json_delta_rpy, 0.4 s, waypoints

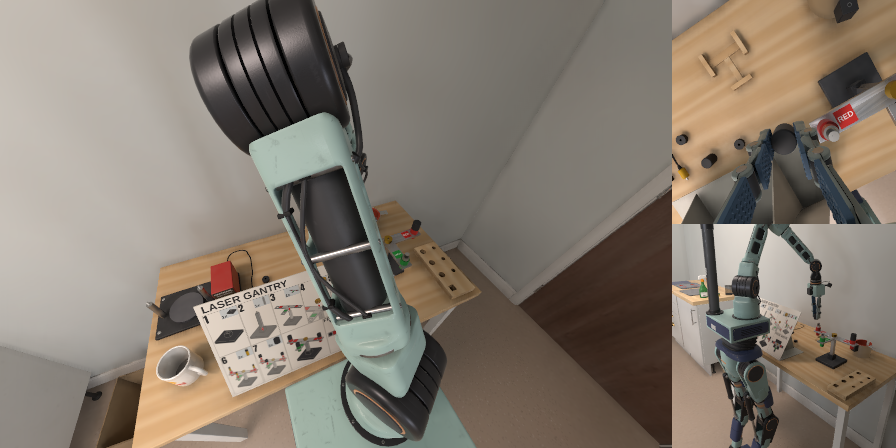R 444 -103 236, 12 -2 -99, -26 -97 -1, 27. Base. Camera -5 104 785, 65 -27 -71, -38 -93 0

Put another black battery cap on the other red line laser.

{"arm": {"position": {"x": -33.9, "y": -50.9, "z": 4.0}, "rotation": {"roll": -0.9, "pitch": 0.7, "yaw": 0.0}, "grip": 0.00}, "base": {"forward": 0.0, "left": 0.2, "turn_left": 0.0}}
